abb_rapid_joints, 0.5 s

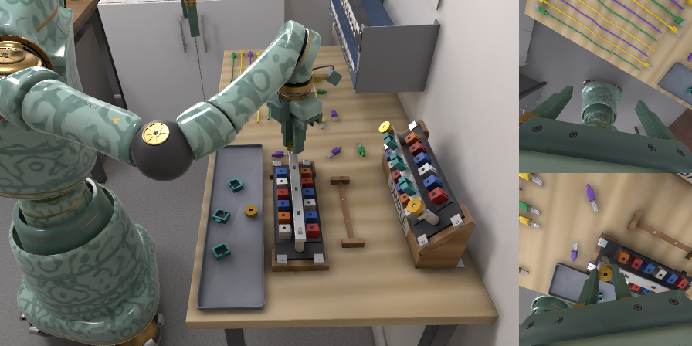R joints 90 47 -64 83 126 -131 -121, 591 -324 93, 0 0 -100, 37 -93 0, 23. L joints 136 21 -99 101 -94 106 -136, 457 48 228, 0 0 -100, 0 -100 0, 110. Torso joints 205. Camera 360 -968 625, 18 72 -67, 96 -27 -4
T_ROB_R: MoveAbsJ [90.5,46.8,-63.9,82.9,126.2,-131.3,-121.2], vmax, fine, tool0;
T_ROB_R: g_MoveTo 23.1;
T_ROB_L: MoveAbsJ [136.2,20.6,-99.0,101.4,-94.0,105.6,-135.7], vmax, fine, tool0;
T_ROB_L: g_MoveTo 110.0;
Set_torso [204.6];

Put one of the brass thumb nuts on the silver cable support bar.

T_ROB_R: MoveAbsJ [89.1,46.7,-63.5,83.0,124.7,-130.2,-122.0], vmax, fine, tool0;
T_ROB_R: g_MoveTo 0.0;
T_ROB_L: MoveAbsJ [136.1,20.6,-99.0,101.3,-94.0,105.6,-135.8], vmax, fine, tool0;
